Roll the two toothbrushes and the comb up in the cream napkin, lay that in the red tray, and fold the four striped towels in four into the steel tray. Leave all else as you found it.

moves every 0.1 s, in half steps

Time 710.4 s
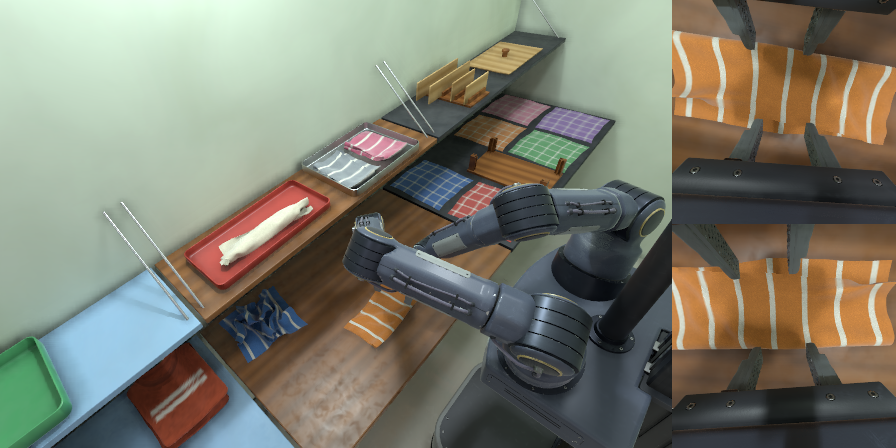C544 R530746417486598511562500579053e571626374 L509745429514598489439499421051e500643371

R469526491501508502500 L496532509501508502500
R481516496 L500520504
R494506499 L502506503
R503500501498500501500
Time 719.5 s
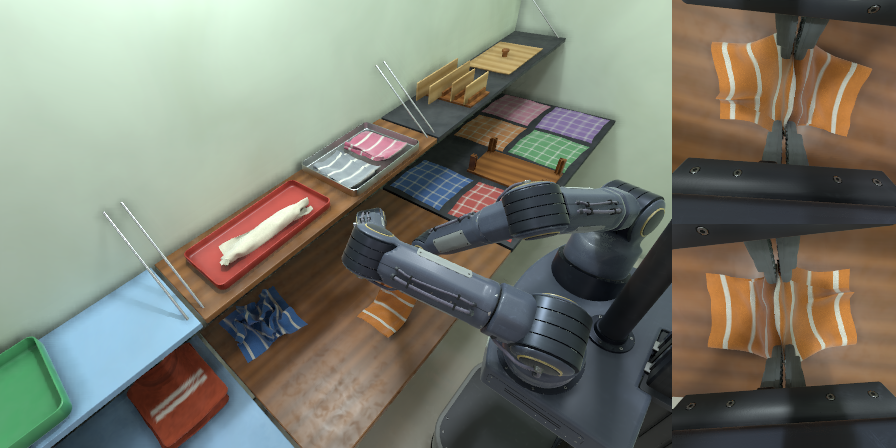C544 R529738415485598510558500581003e574623372 L511738428514598490442500418004e500639369

R516458499500492500500 L512458493500492500500
R522454501500484500500 L514454492500484500500
R524450501500478500500 L517450489500478500500
R528446504500474500500e529450512 L520444487500474500500
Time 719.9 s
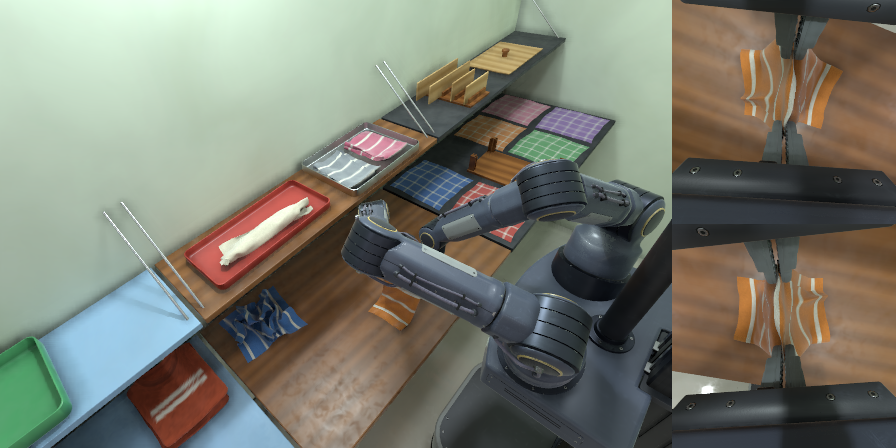C544 R533729416484598508548500588003e578613374 L514729427515599492453500412004e501631365

R531442504499474498500 L522440486500474500500
R530440507500474500500 L519440486500474500500
R528440511500474500500 L517440489499474498500
R523444514502474499500 L515442493500472500500
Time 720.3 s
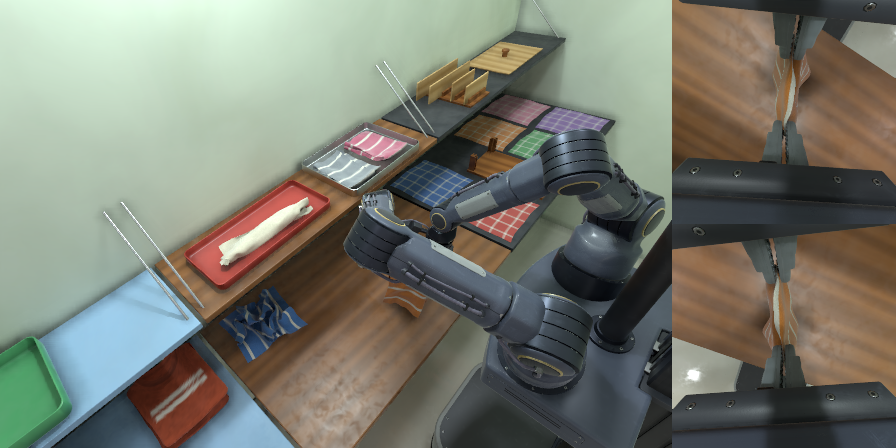C544 R539717417482598505530500595003e586602377 L517717424517598495470500405004e503621360

R518446517503472498500 L513444494500472500500
R514446519504472500500 L512446497503472501500
R513446520503470501500 L511446498504470500500e511468472
R512448523503472501500 L512446500504470500500
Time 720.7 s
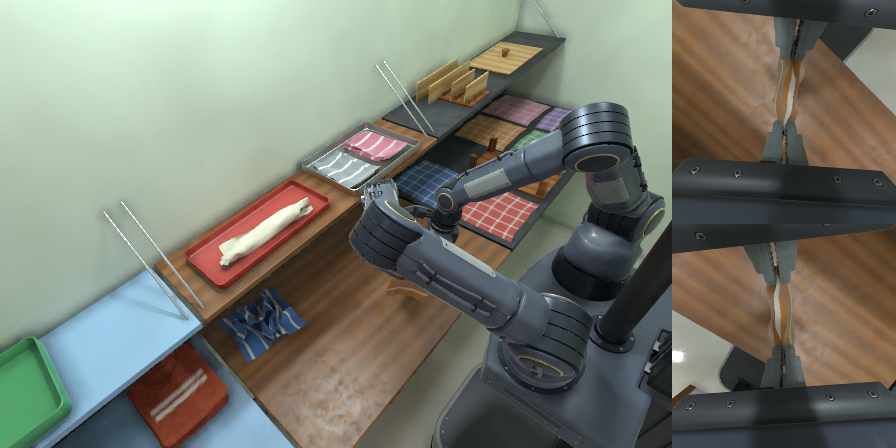C544 R541706421482598504510498599003e593594381 L519706423517599501491502400004e506613354

R512448523504472500500e527474516 L511448498502470499500
R510448524504472500500e526476515 L510448501503470501500
R508448524503472501500e527476521 L510448501503470501500
R507446526503472501500 L511446503503470501500
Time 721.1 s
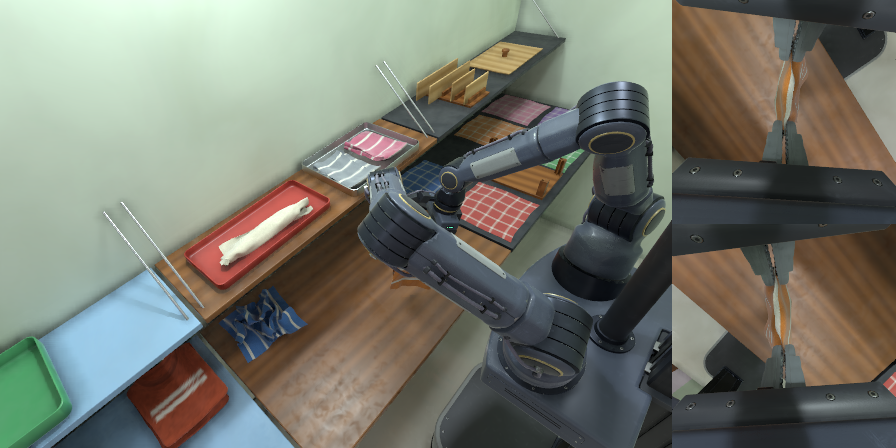C544 R543695426481598502490496599003e599588385 L521695423516598506512504401004e509605349

R507446526504472500500 L511446503503470501500
R507446526503470498500 L509446504504470500500
R506446525504470500500 L509446504504470500500
R504446526504474502500 L509446506503472501500
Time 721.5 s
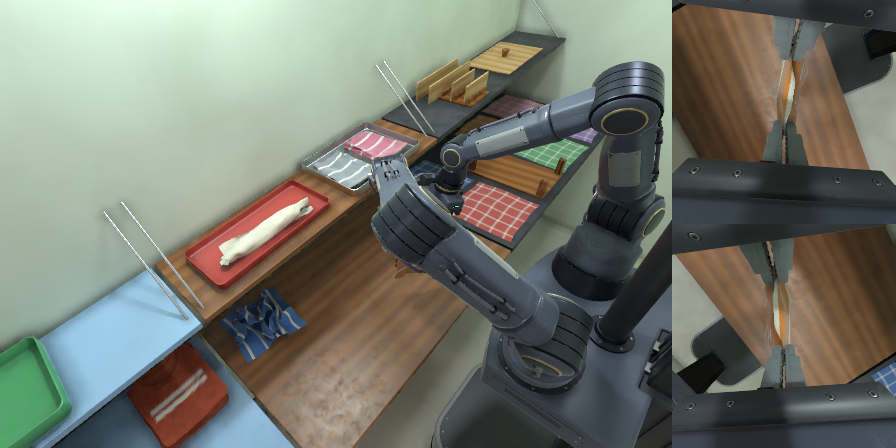C544 R543684432481598501470493595003e606583391 L522684424514598512533507406004e515598345

R503446527504476502500 L507446507504474502500
R502446529504476502500e522488519 L506444510504474502500
R500446531506476501500 L506444513505474504500
R497444533507476503500 L505442516505474504500
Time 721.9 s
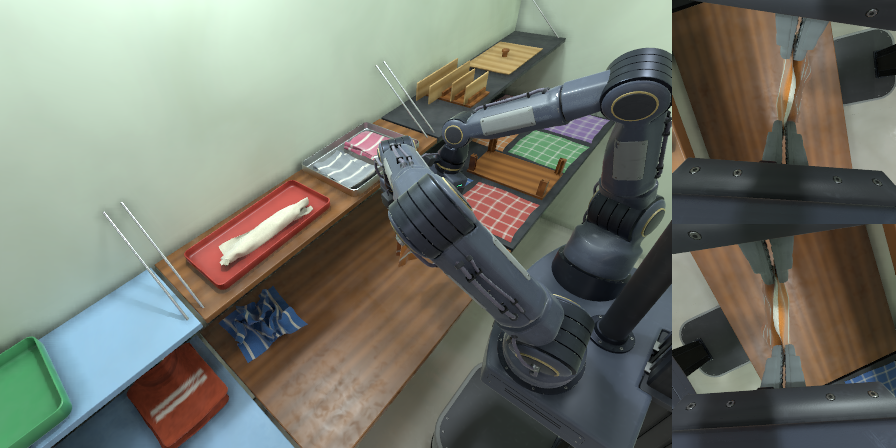C544 R543673438479598501454489588003e611580395 L523673427509598518549511414004e520593342

R495444534507476503500 L505444516505474504500
R493442535505474504500 L504442518504474502500
R492444536505476504500 L503444520505474504500
R490442537505476504500 L504442521505474504500
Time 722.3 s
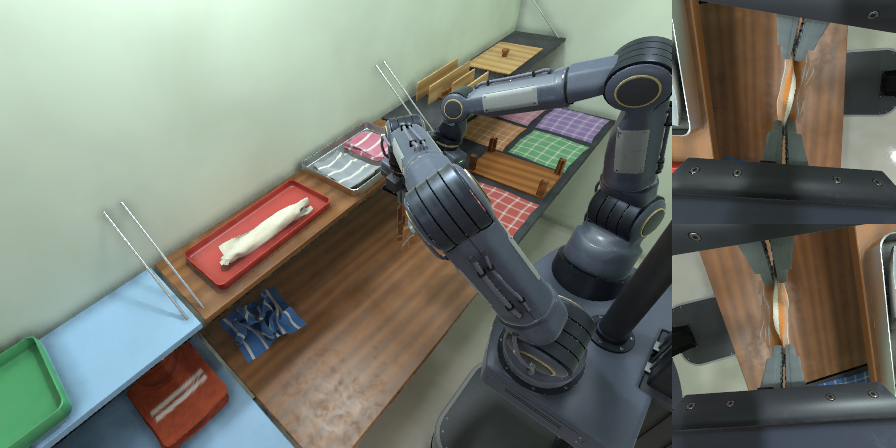C544 R541661445476597500440485579003e615578401 L524661431504597522564515425004e525589341

R491446534506478501500 L503446520505476504500
R495466522503486501500 L503466512504484502500
R498488508501494502500 L502486503
R500498500 L502498499
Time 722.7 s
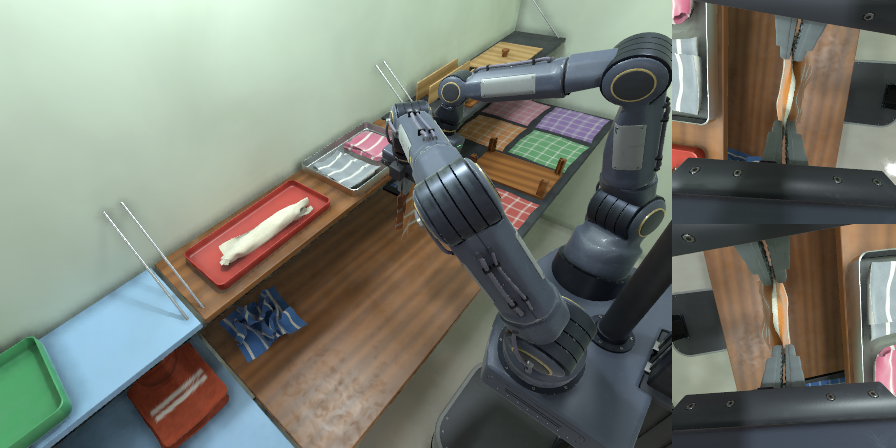C544 R540656449475597500433483573003e616578405 L524655433500597524571517432004e528587341

hold
hold
hold
hold
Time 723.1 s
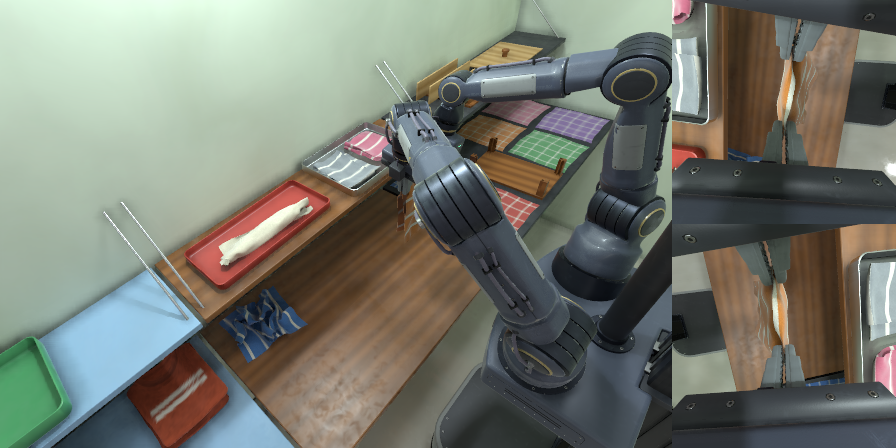C544 R540655449475597500433483573003e616578405 L524655433500597524571517432004e528587341

hold
hold
hold
R500478504509502506500e510496486 L499478503507496507500
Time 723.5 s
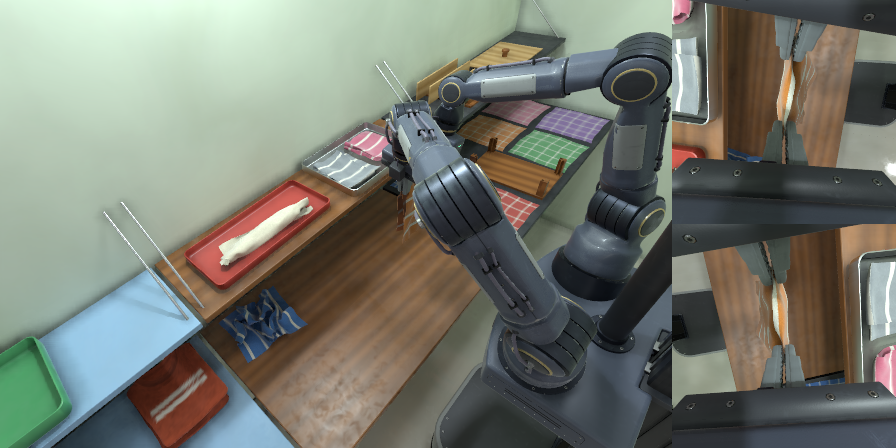C544 R540655449475597500434483573003e616578405 L524655433500597525571517432004e528587341

R495458510517502515500e529490479 L496458509515494517500
R491446513520502521500e537490479 L492444514520492521500
R490446518520504521500 L487446517521494522500
R483446522520504521500 L483446522520494521500
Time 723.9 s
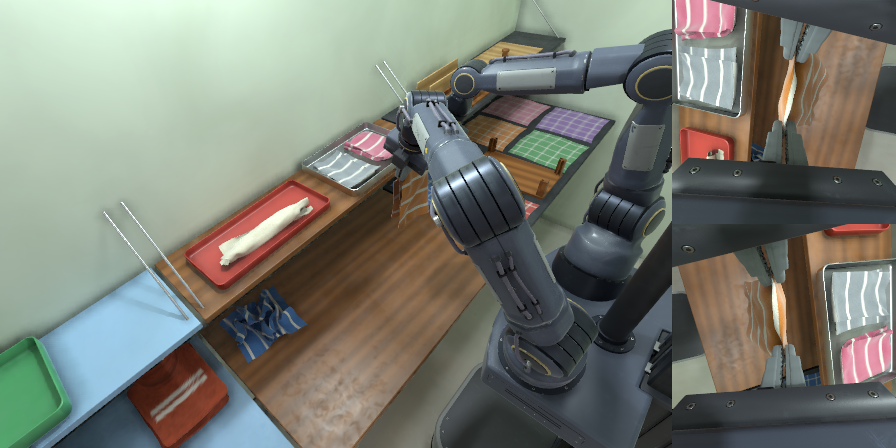C544 R538645453462592514439464571003e623576401 L522645437485592537570536439004e533584337

R481444526521504522500 L482444523522492519500
R476438529523504521500 L478436525523492521500
R472430531523504521500 L474430530521492522500
R467426537521504522500 L468426536521494522500
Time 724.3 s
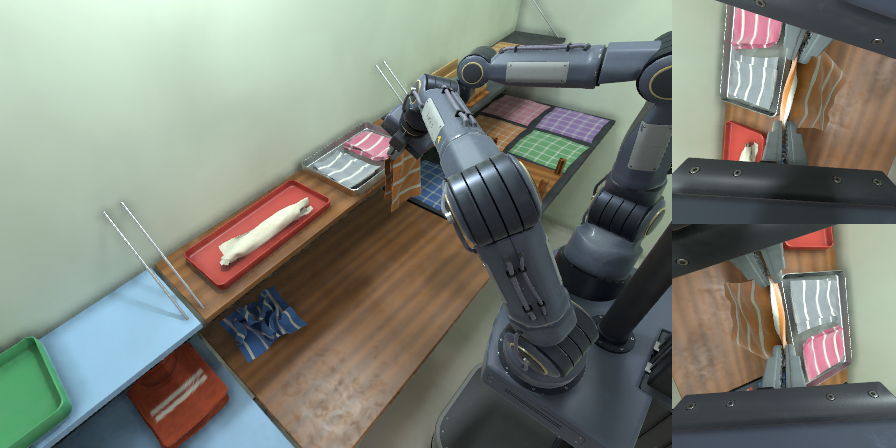C544 R532632459450582528448445565003e627575399 L517632443471582549567554449004e536582335

R461428543521502522500e488502496 L463430542520494521500
R459442547520504521500e478504495 L459442544521494522500
R458458545520504521500e473506498 L458458545520492521500
R458478545515504517500 L457476544516494518500
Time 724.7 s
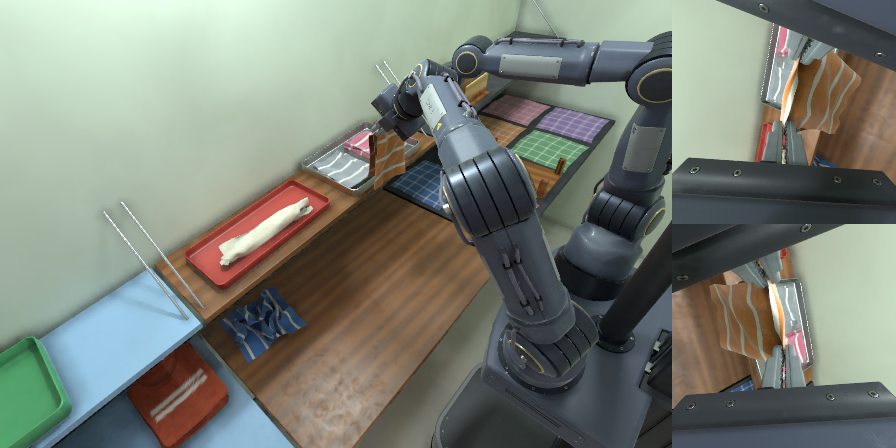C544 R523621468440569540458430558003e623576399 L508621452457570558560569460004e536582339

R456492546512504511500 L455490545510498513500
R453500549511504510500 L453498549509500511500
R451500550509504511500 L449502551508500509500
R451500550508504509500 L449500551510500508500e473524543
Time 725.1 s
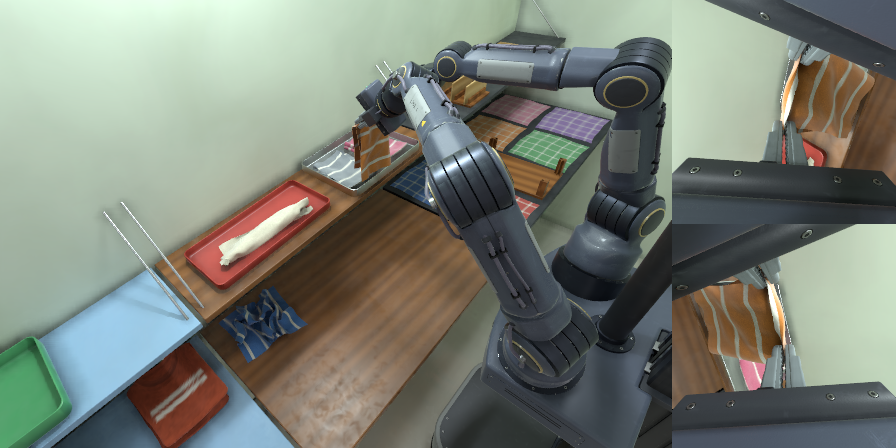C544 R513621479437562546464424554003e613579403 L498621463453563562555576465004e533585347

R451500550508504509500 L449500551510500508500
R450500548508504509500 L448500549509500511500
R453500549508504509500 L450500548509500511500
R456500546508504509500 L453500546508500509500
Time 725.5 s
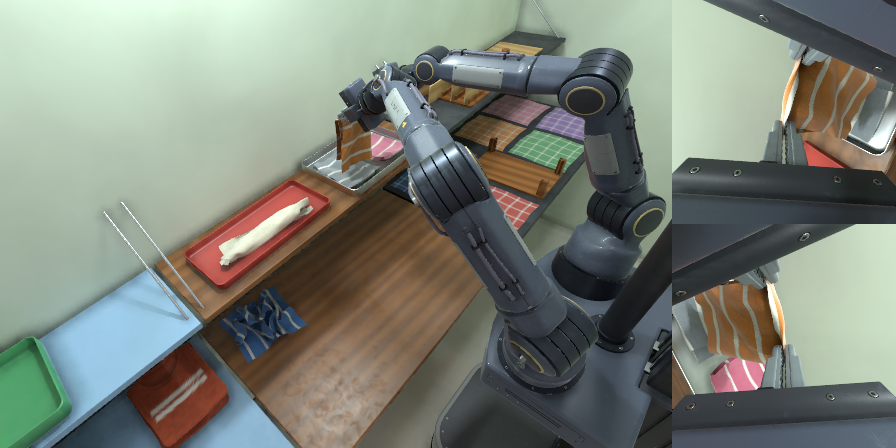C544 R502622489435556551470419551003e603584409 L487622473449556565550581469004e529590356

R457500544511504510500e449534520 L453500546510500508500
R457500544510504508500e449536520 L455500545508500509500
R456502542507504507500e449538525 L454500543507500507500
R456500542507504507500e452540532 L454500543507500507500
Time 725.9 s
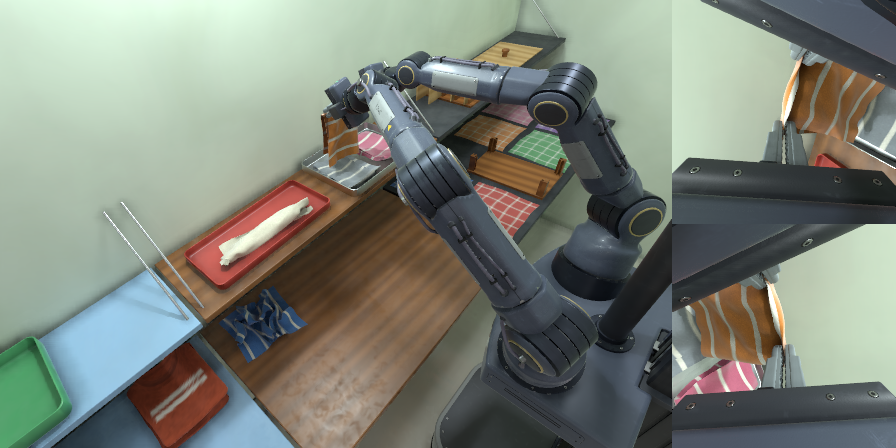C544 R493622498434550556476415547003e593590413 L477622483447551568546584473004e526596365

R455500545507504507500e453548534 L452502544507500507500
R457500544507504507500 L454502543507500507500
R459500540507504507500 L459500540509500506500
R465502534507504507500 L463500535509500506500
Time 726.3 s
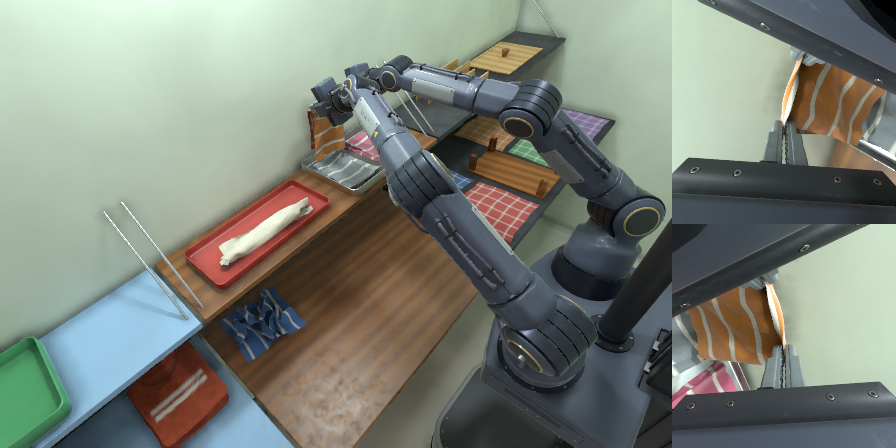C544 R484623506433545559480413544003e584600420 L468623491445546570543587477004e523605375

R471502530507504507500 L469500529507500507500
R481502522507502507500 L476502522507500507500
R487504513506502506500 L485504514507500507500
R494510506 L493510504
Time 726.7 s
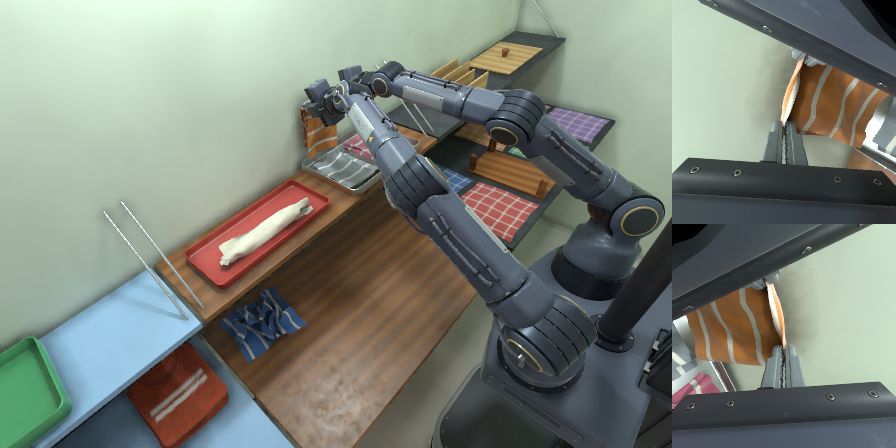C544 R479624512432540562485410541003e579606424 L463624496444539573538590481004e523611380

R498516501 L498516501500498500500
R503526501 L502526499
R503530501499500498500 L502530499499500498500
R503520498 L502520496
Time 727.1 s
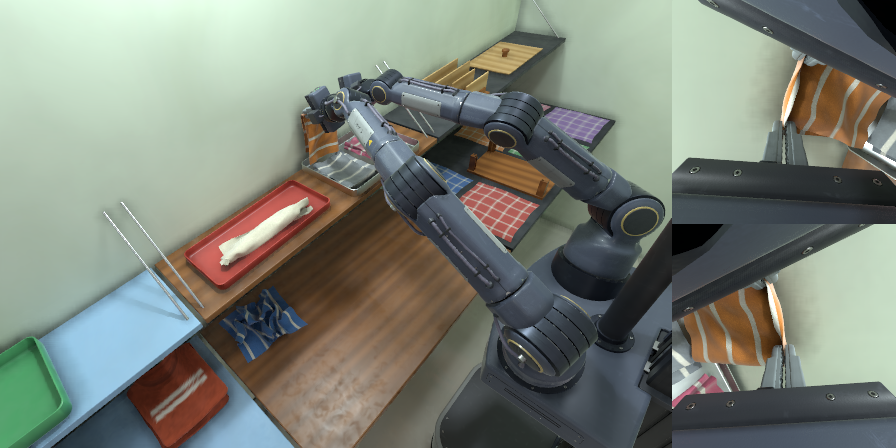C544 R479630512433540562484410541003e579607424 L462629497444540572539590481004e522612380

R503506498
L503498498
hold
hold
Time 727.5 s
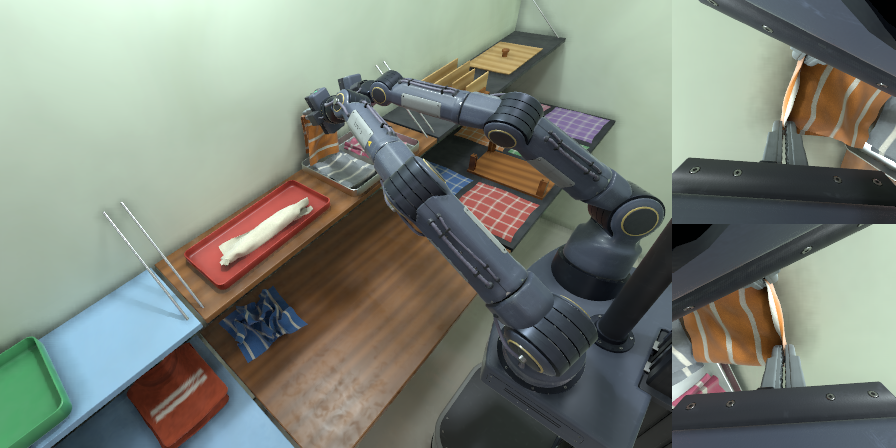C544 R479630512433540562484410541003e578607424 L462630497444540572540590481004e522612380

hold
hold
hold
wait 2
R510502494499500498500 L509502492497500499500
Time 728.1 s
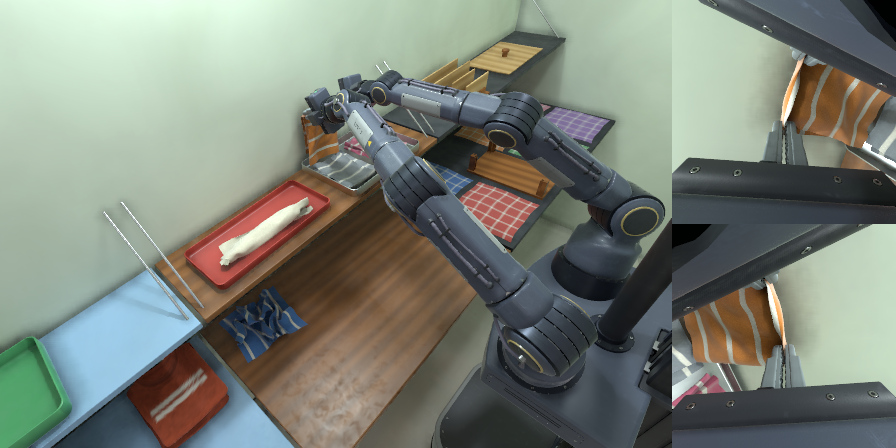C544 R479630512433540562484410541003e578607424 L462630497444540572540590481004e522612380

R516508488 L515506486
R520510483498498497500 L521508480496498498500
R519510481496498498500 L521510480496498498500
R522512482496498498500 L522512479496500498500
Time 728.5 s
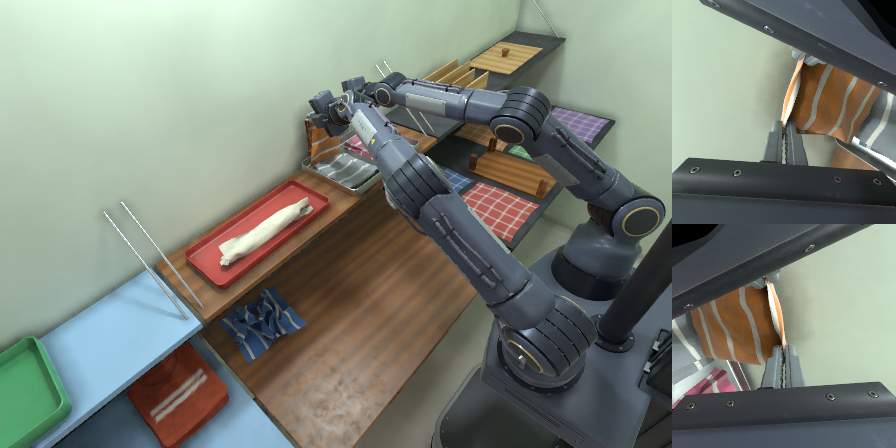C544 R482632509433543560482411543003e581604422 L465632494444543571541589479004e523608377

R523514481495498496500 L524514478497500495500
R526514477495498496500 L525516475496498493500
R527516476494496494500 L526518474494498494500e496488482
R529520475493496493500 L531520474492500495500e496488479
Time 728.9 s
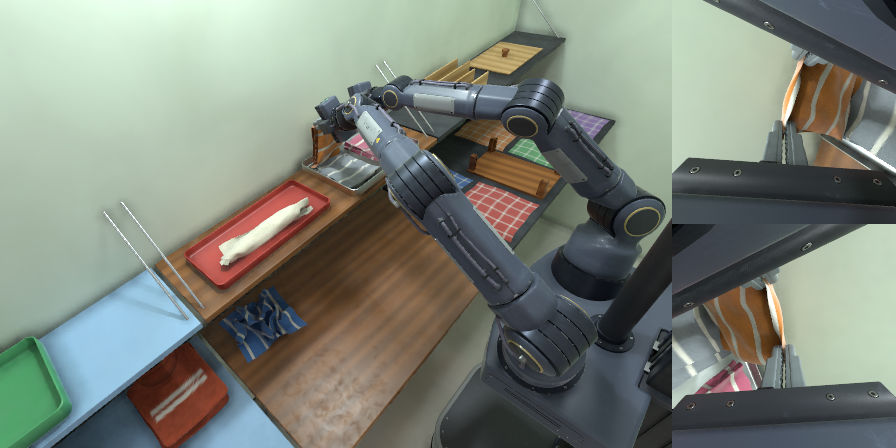C544 R485635505433546558479413545003e585598420 L469635490445547570544587477004e523604373

R531520474493496493500 L531520471491500494500e499486479
R530522472493498493500 L530522472493500493500e503486482
R529520475493498493500 L530520472493500493500
R528522478493498493500 L528522473493500493500
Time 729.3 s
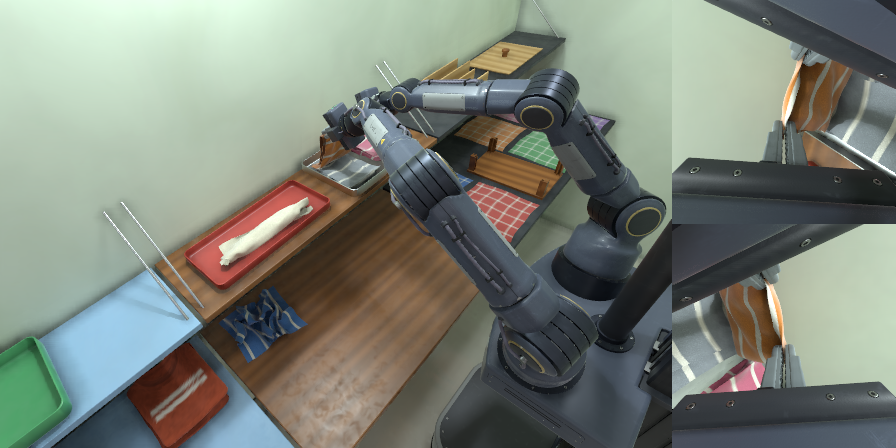C544 R492640499434553554473417549003e589594418 L476640484448553567548583472004e523600368

R527522476493496493500 L527522476493500493500
R526520477493496493500e509492492 L524520478494500494500
R525520480493498493500e507494493 L524520478492500495500
R522520479494498494500 L524520478493500493500
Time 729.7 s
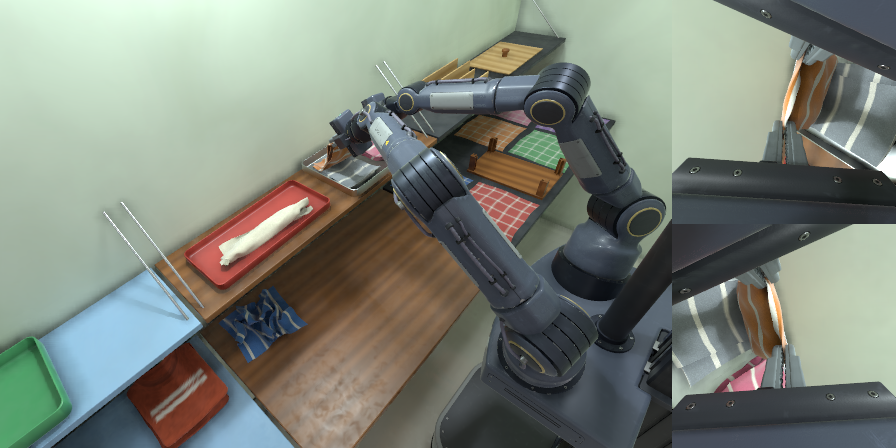C544 R497645495436559549468421553003e593591416 L480645479450558564552579468004e524598365

R522520479494498494500 L524520478493502493500
R522520482493496493500 L522522479493502493500
R520520483493496493500 L520520483494500494500
R515514490 L514512489495500496500
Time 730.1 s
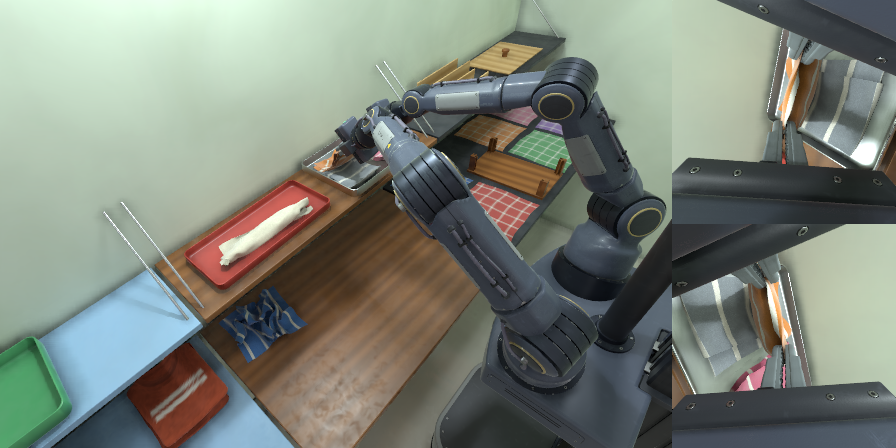C544 R500649491437564545463425555003e595589417 L485649475454564562555575464004e524597363

R507504496499500498500
hold
hold
hold
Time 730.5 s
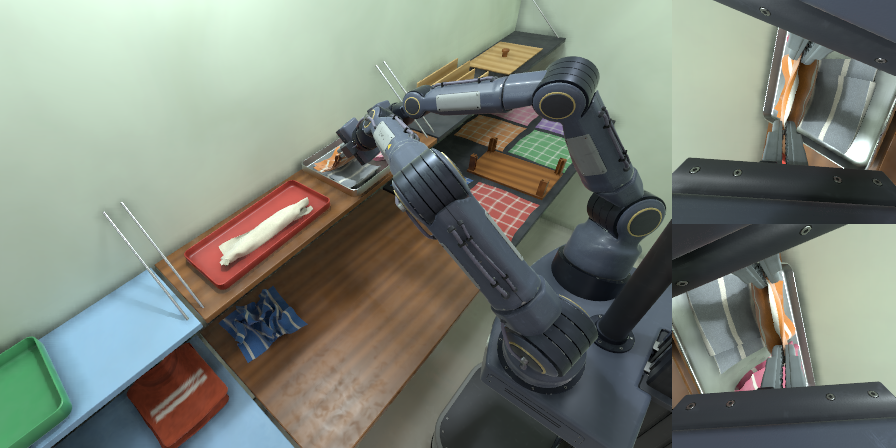C544 R501650491438565544463426556003e595589417 L485650475455565561556574463004e524597362

R511510491499500498500 L511510491498500497500
R520520483497498495500 L520520483495500496500
R522524479494496494500 L522526479494500494500
R522524482494496494500 L522524479494500494500
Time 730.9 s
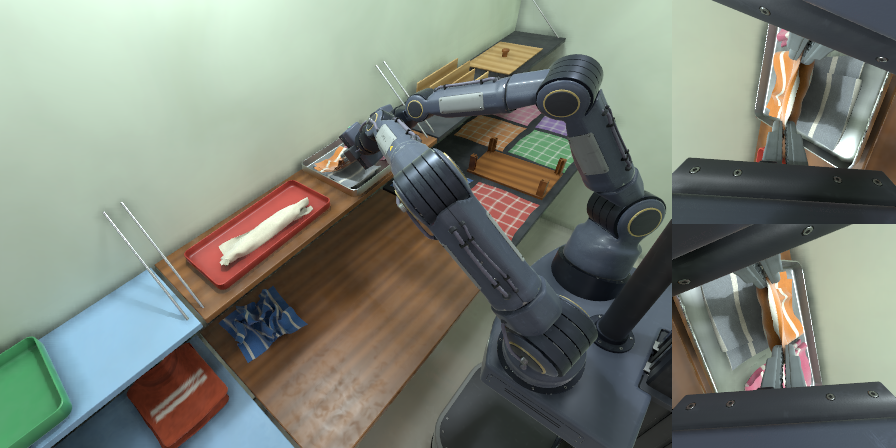C544 R503653488439567542460428557003e597588416 L488653472456567560558572461004e524596361

R519526486494498494500 L518524484494500494500
R518522487496498493500 L517522485494500494500
R515520486497498495500 L515522486
R513520487497498495500 L515520486498500497500
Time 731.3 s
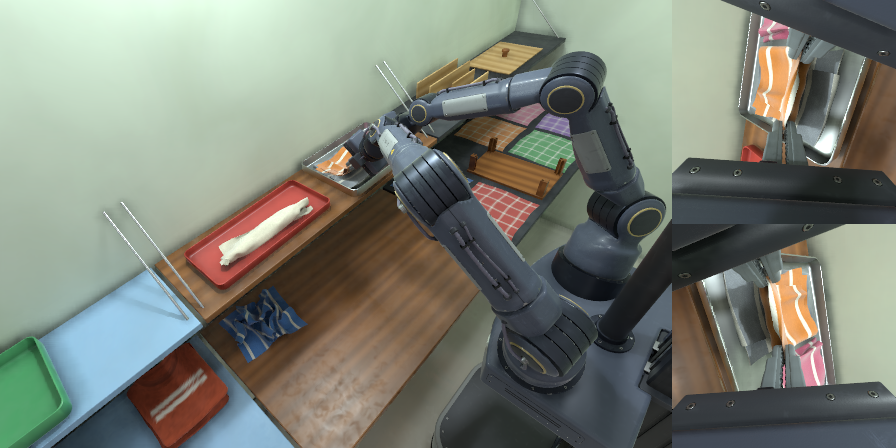C544 R507659485441571539456431558003e598587417 L491659469459571557560568459004e524595360

R513518490 L514516489498500497500
R514518492496500498500 L513516490496500498500
R511516491 L509516492496500498500
R507514493499500498500 L507516493
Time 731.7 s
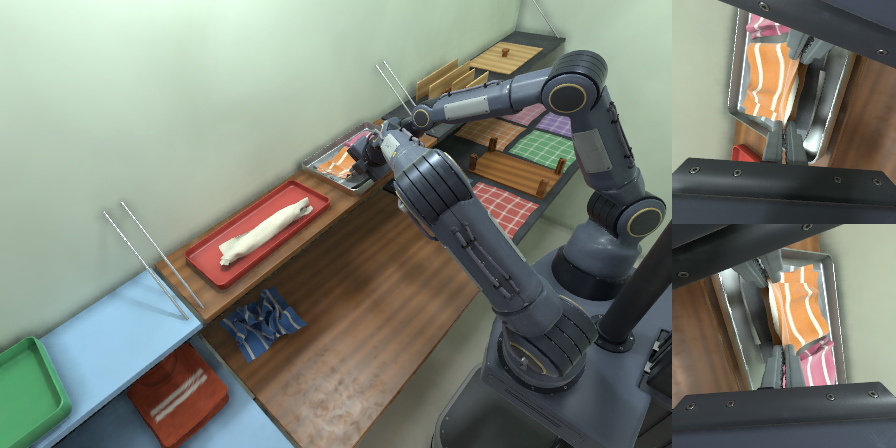C544 R509663483442572537455434560003e599587417 L493662467460573556562566457004e524595360

R504508495499500498500 L506510494499500498500
hold
hold
hold
R503498498500500500510 L502498499500500500510
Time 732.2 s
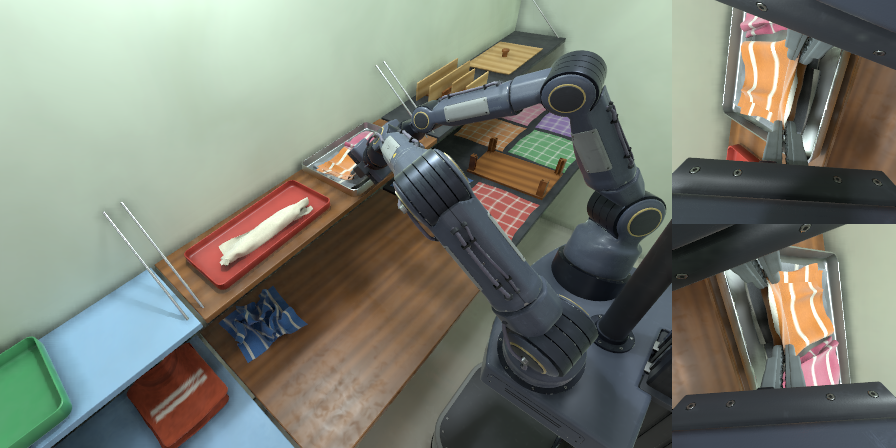C544 R509664483442573537455434560003e599587417 L494664467461573555562566457004e524595360

R503498498500500500506 L502498499500500500505
hold
hold
hold
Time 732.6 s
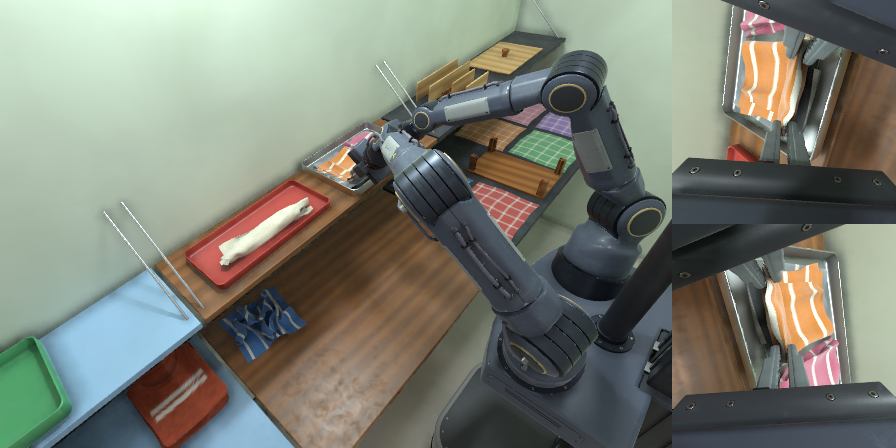C544 R509664483442573537455434560009e599587417 L494664467461573555562566457007e524595360

R502498499500500500497
hold
R502498499500500500505
R502498499500500500511 L502498499500500500507
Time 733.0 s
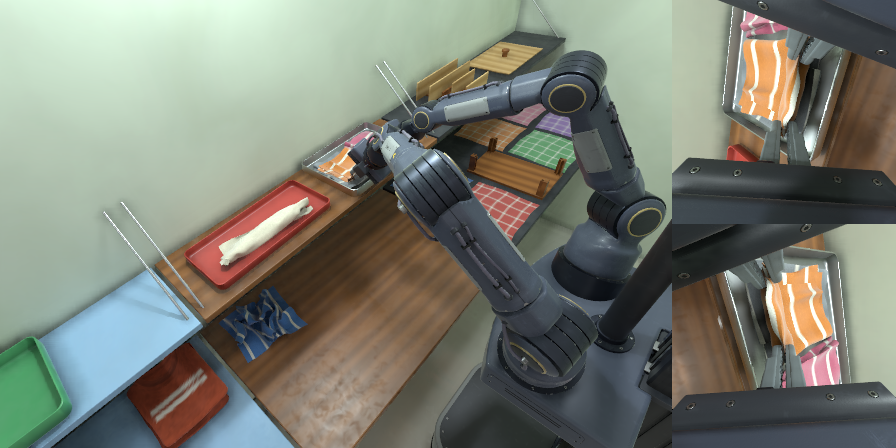C544 R509664483443573536455434560004e599587417 L494664467461573555562566457007e524595360

hold
hold
hold
R502500499500500500507 L502498499500500500508
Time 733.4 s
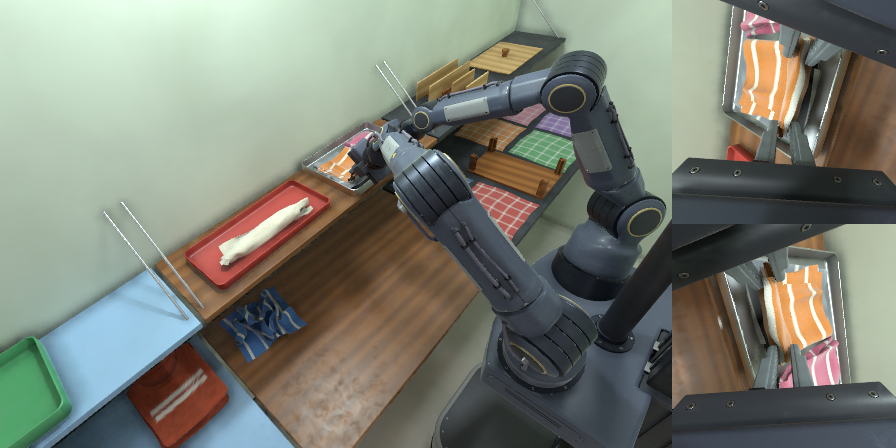C544 R509664483443573536454434560021e599587417 L493664467461574555562565457021e524595360

hold
hold
R502496499
L503496498
R505490497 L505492497
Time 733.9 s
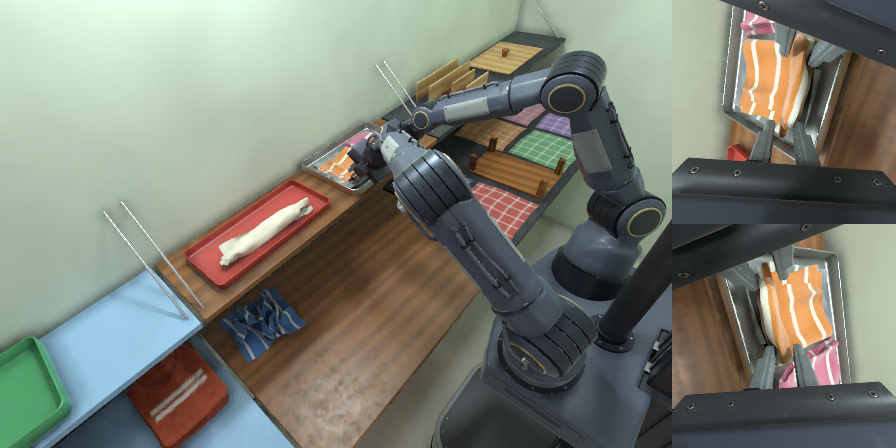C544 R509664483443573536454434560022e599587417 L493664467461574555562565457022e524595360

R507486496499498498500 L507486496499500498500
R510480494 L509478492
R512474493498500497500e506494487 L510474489499502498500
R514470489e508492483 L513472487496502498500
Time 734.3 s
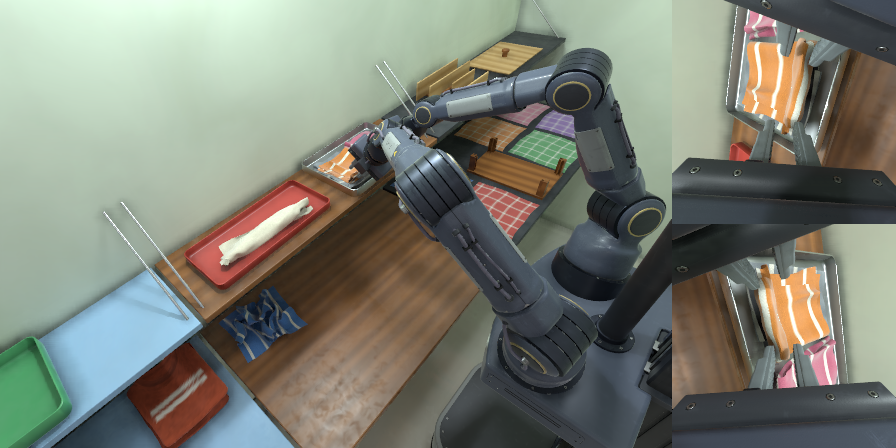C544 R510660482443574535453436561022e601586416 L495660465462574555563564456022e524594358

R513466487496500498503e510492486 L510468486496500498503
R515468490494498494500 L511466488494500494500
R514464492492496491505 L510464489492502491505
R515460493491498489500 L509460487491504489500
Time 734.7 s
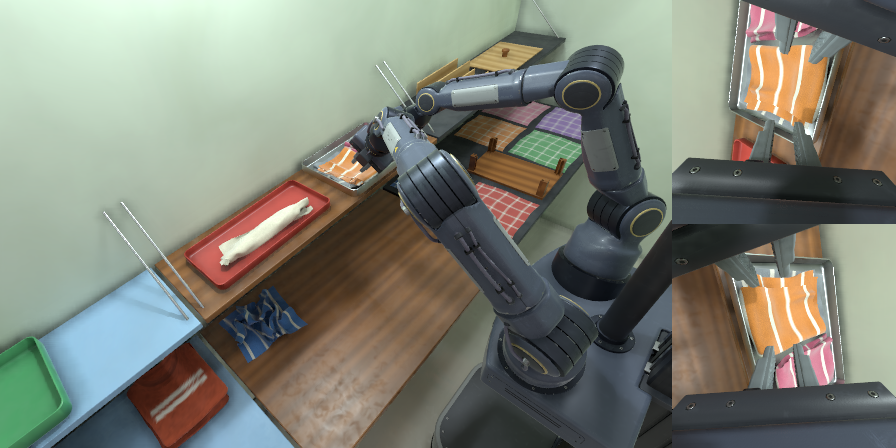C544 R513653480446578532450440562026e603584414 L497653463465578552565560453023e525593356

R515458493488498489505 L509458487488504489507
R515456493488498489500 L510454486488502489500
R516456495491498489500 L510454486491502489500
R511468495493498493500 L508468490493502493500
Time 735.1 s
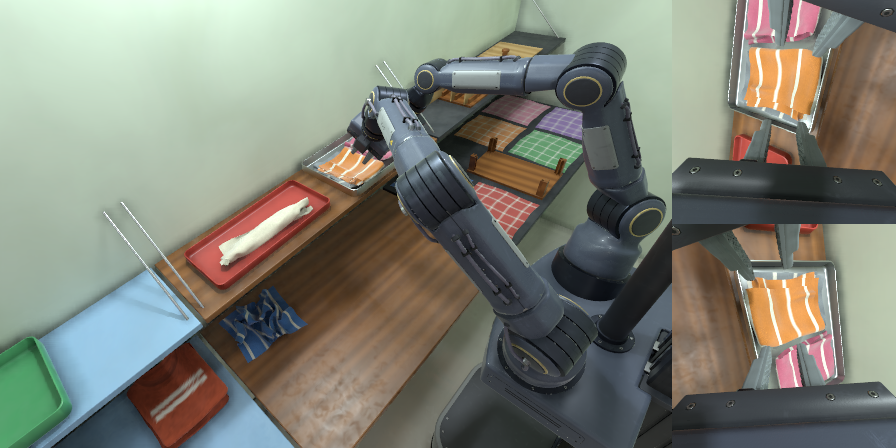C544 R515645479452584525445449566031e604584416 L498644461473584546568551447030e524593355

hold
hold
R502498499
R504498495 L502498496
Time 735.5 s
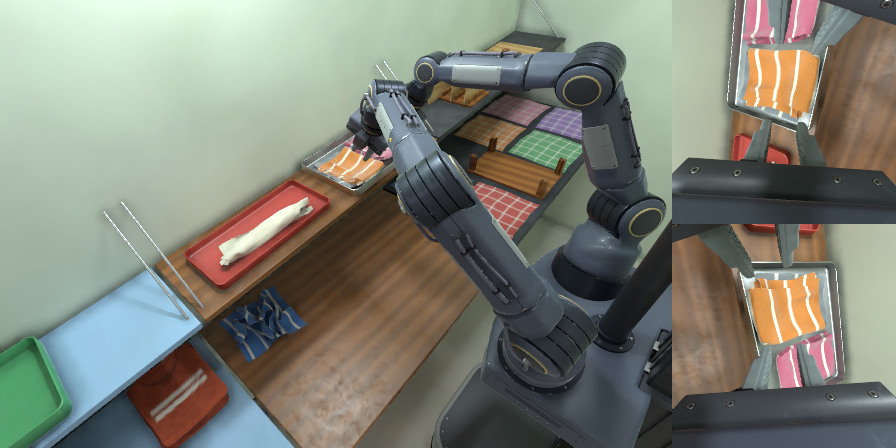C544 R516643479453585523444451567031e605584416 L498643460475586545569549446030e524593356

R523500476501500497500 L517500471497500499500
R544502454501498494500 L531502440494500499500
R554504440500498493500e540476463 L539504423493500500500
R553508441499500491500e534482464 L536508426493500500500
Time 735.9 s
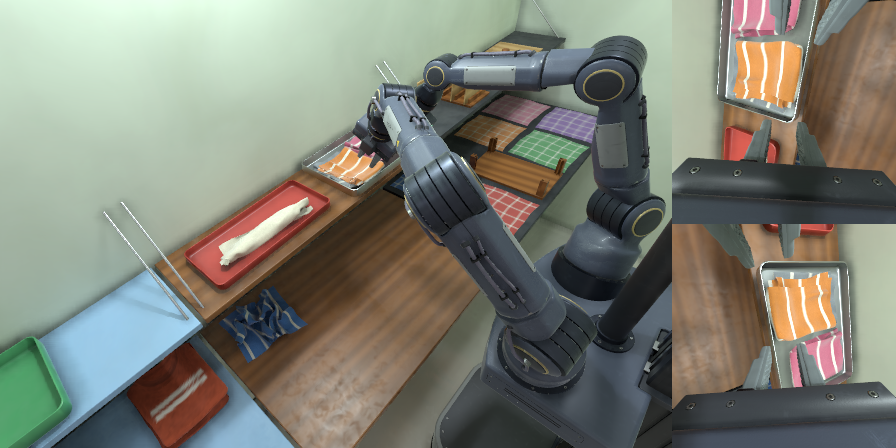C544 R523644471456587523442453566031e611580411 L503643451475587543569547445030e527589348

R542514450499500491500e527488471 L527516434492502498500
R531518459499498491500e519492478 L516520443492502498500
R523530465499498494500e508496483 L510528449492502498500
R519542467499500494500 L504540450494500499500
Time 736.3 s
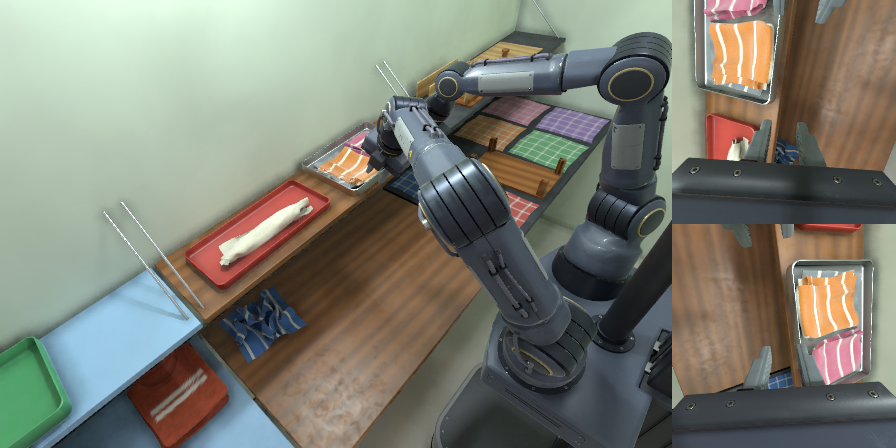C544 R529648462460589522439456566031e616578406 L507648438476589538569543442030e530586338

R514564465499500494500 L500564451494500499500
R509580466 L495580451494500499500e490506480
R506594468498500497500 L491594456
R503604470500500496500 L490604457496500498500
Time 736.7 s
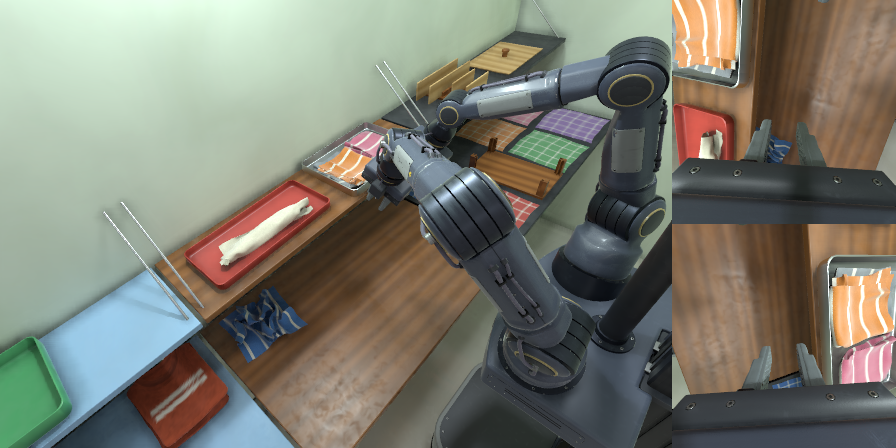C544 R531664455463591521437459566031e613579403 L506663429477591535569541440030e528586334

R498606475500500496500 L488606462496500498500
R496602479500500496500e443526500 L487602468494500499500
R497596483e443530503 L484596475
R494590487e446532508 L483592477
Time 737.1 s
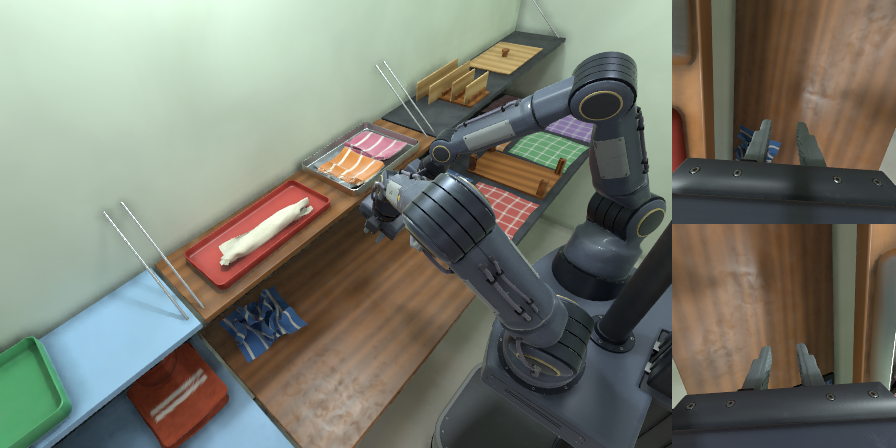C544 R530685451466592521436461566031e602584403 L502685422478592533569538439030e523590337

R494586490499498498500e447534514 L483588480498500501500
R492586491 L483586485
R493588493 L483588487
R493590493500500500500 L481588488
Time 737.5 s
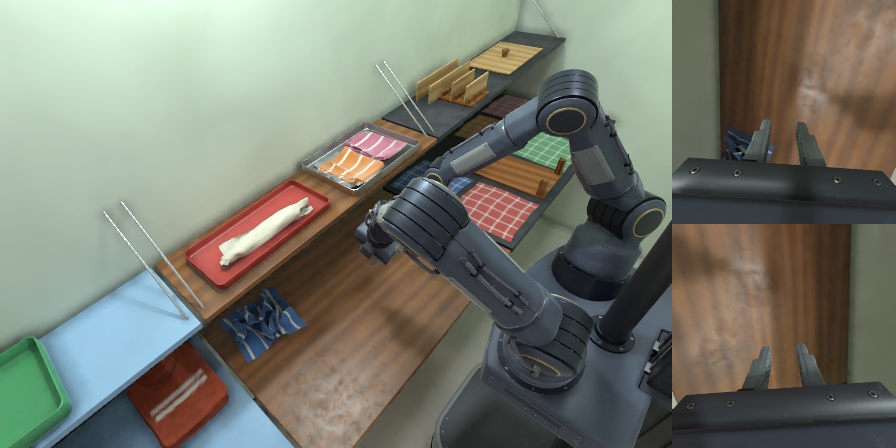C544 R528703449467592521435462566031e591592407 L498704419478592532569538439030e518595344

R491592494 L480592491498500501500
R488590496500500500500 L478590495
R488590500 L478590499498500501500e465556550
R488586500499500498500 L477584500e467560545
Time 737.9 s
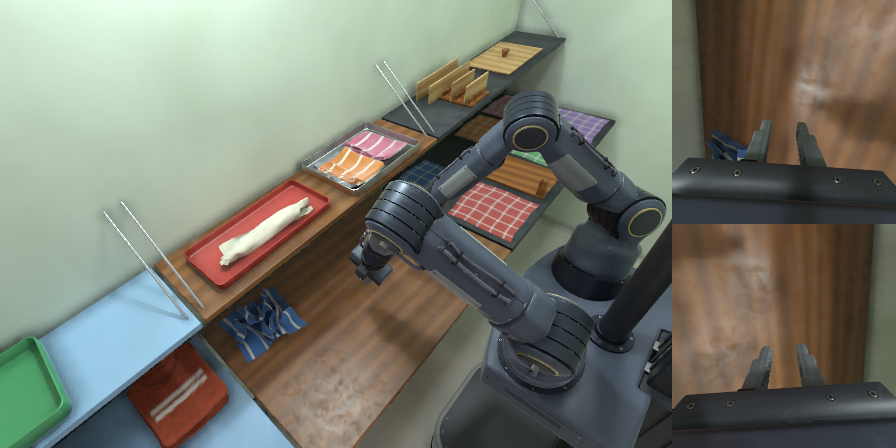C544 R525723449468592521435462566031e580603412 L493723418477592531569538438030e511605354

R491558501 L484558501e479542530
R497524499500500500500 L496522500500500500500e492518514
L503498501
hold
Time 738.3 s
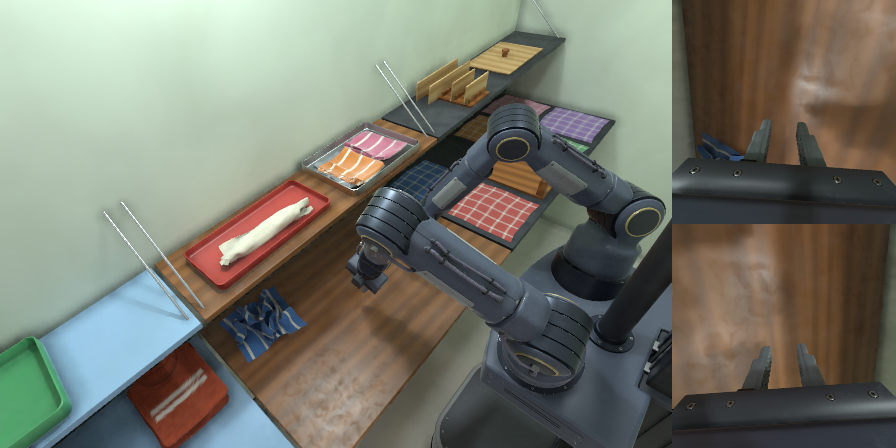C544 R524731449468593521435463566031e575609414 L491730418478593531569537438030e509610358

R503498501
B500505500
B500515500
B500528500
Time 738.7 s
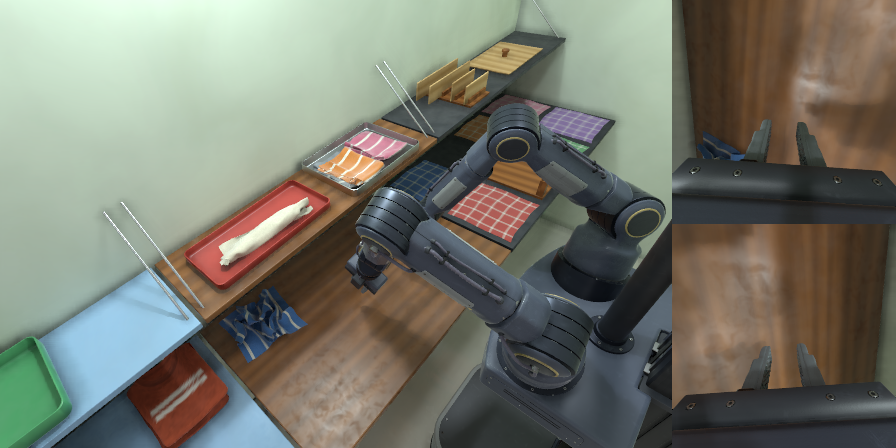C544 R523731448468593520435463566031e574608413 L490730417477593530569537438030e507610356

B500539500
B499549500
B499558500
B499563500
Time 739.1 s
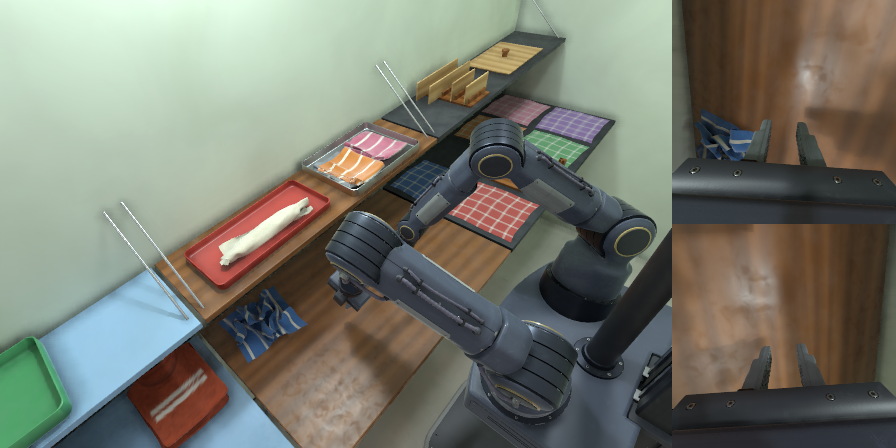C544 R509731433468593520435463566031e561608399 L476730402478593530569537438030e494610342

B500568500
B500570500
L502500499 B500570500
B499567500
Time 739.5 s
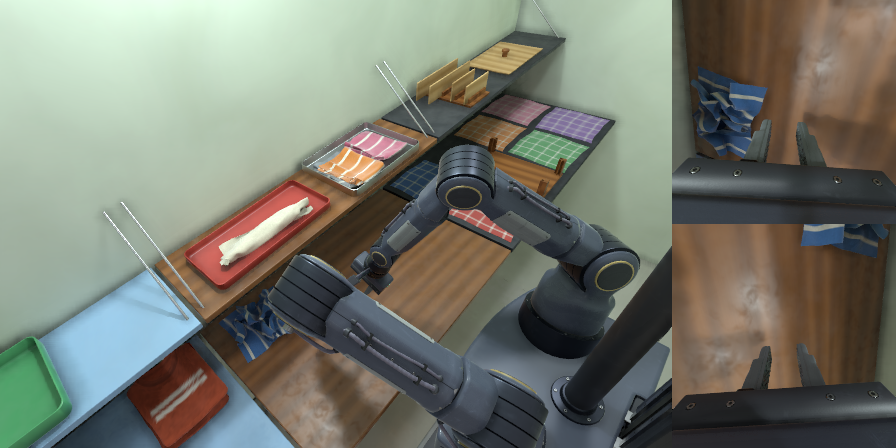C544 R489731413468593520435463566031e541609378 L457730382478593531569537438030e475610322

B499562500
B499555500
B500546501
B500534501
